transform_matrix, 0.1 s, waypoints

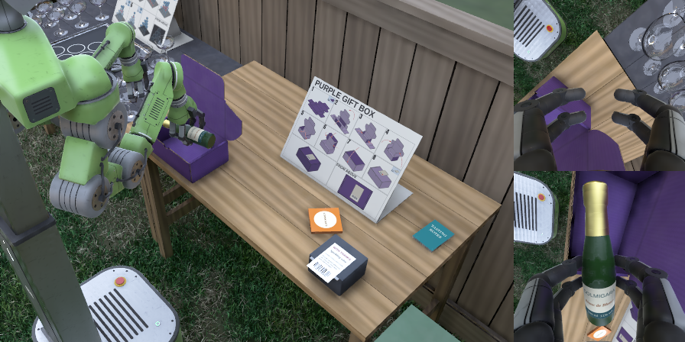R 446 -34 939, 23 2 -97, 94 25 23, 38, tips 19 -28 146, 18 26 146, -18 29 146, -18 -30 146. L 459 265 926, 14 0 -99, 63 77 9, 36, tips 18 26 131, 18 -26 131, -18 -26 131, -18 26 131. Base. Camera -300 -1148 2033, 49 53 -69, 73 -68 0
right matrix: -0.247 0.942 0.228 0.446 0.969 0.248 0.025 -0.034 -0.033 0.227 -0.973 0.939; gripper: 0.038; thumb: 0.019 -0.028 0.146; index: 0.018 0.026 0.146; middle: -0.018 0.029 0.146; ring: -0.018 -0.030 0.146
left matrix: -0.761 0.634 0.141 0.459 0.640 0.768 0.002 0.265 -0.107 0.092 -0.990 0.926; gripper: 0.036; thumb: 0.018 0.026 0.131; index: 0.018 -0.026 0.131; middle: -0.018 -0.026 0.131; ring: -0.018 0.026 0.131
base: 0.000 0.000 0.000

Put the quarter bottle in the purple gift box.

right matrix: -0.083 0.965 0.248 0.440 0.997 0.082 0.015 0.021 -0.005 0.248 -0.969 0.936; gripper: 0.023; thumb: 0.019 -0.005 0.137; index: 0.018 -0.005 0.132; middle: -0.018 -0.007 0.130; ring: -0.018 0.007 0.131
left matrix: -0.763 0.632 0.137 0.460 0.637 0.771 -0.003 0.265 -0.108 0.085 -0.990 0.926
base: -0.001 0.001 0.000
